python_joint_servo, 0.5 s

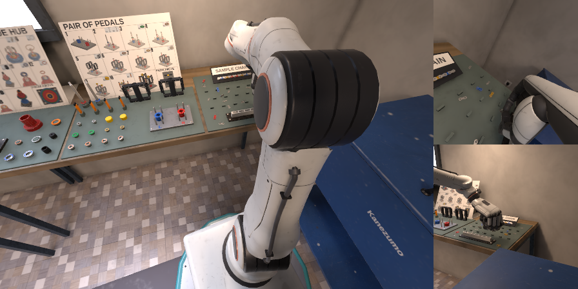R joints 18 5 103 -64 75 71, 541 -302 37, 5 -4 -100, -4 -100 3, 0, tips 24 56 154, 27 75 156, 9 61 96, -14 56 86, -30 55 78. Torso joints 251. Base. Camera 12 109 510, 59 -21 -78, -36 -93 -1
arm.servo_j([0.307, 0.094, 1.797, -1.110, 1.316, 1.238])
arm.gripper.move(0.000)
arm.move_thumb(0.024, 0.056, 0.154)
arm.move_index(0.027, 0.075, 0.156)
arm.move_middle(0.009, 0.061, 0.096)
arm.move_ring(-0.014, 0.056, 0.086)
arm.move_little(-0.030, 0.055, 0.078)
torso.move(0.251)
base.move(0.000, 0.000, 0.000)

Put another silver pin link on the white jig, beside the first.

arm.servo_j([0.348, -0.066, 1.952, -0.941, 0.997, 0.975])
arm.move_thumb(0.024, 0.058, 0.153)
arm.move_index(0.027, 0.073, 0.155)
arm.move_ring(-0.014, 0.057, 0.086)
arm.move_little(-0.029, 0.055, 0.078)
